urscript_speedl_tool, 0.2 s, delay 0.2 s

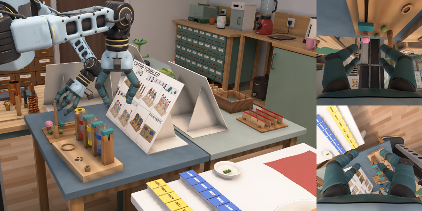R -100 330 909, 0 100 1, -99 0 -12, 45, tips 18 -31 131, 19 30 131, -19 31 131, -19 -30 131. L -389 553 1369, -59 71 -37, 55 2 -83, 48, tips 18 32 131, 19 -32 131, -19 -32 131, -19 32 131. Base. Camera 661, 1 36 93, 100 -4 0

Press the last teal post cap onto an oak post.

speedl(in_tool([0.000, 0.000, 0.000, 0.00, 0.00, 0.00]), a=5) # right
rq_move(151) # right
set_thumb([0.000, 0.000, 0.000]) # right
set_index([0.000, 0.000, 0.000]) # right
set_middle([0.000, 0.000, 0.000]) # right
set_ring([0.000, 0.000, 0.000]) # right
speedl(in_tool([0.002, 0.001, 0.007, -0.02, -0.02, 0.02]), a=5) # left
rq_move(147) # left
set_thumb([0.000, 0.000, 0.000]) # left
set_index([0.000, 0.000, 0.000]) # left
set_middle([0.000, 0.000, 0.000]) # left
set_ring([0.000, 0.000, 0.000]) # left
set_base([0.000, 0.000, 0.00])
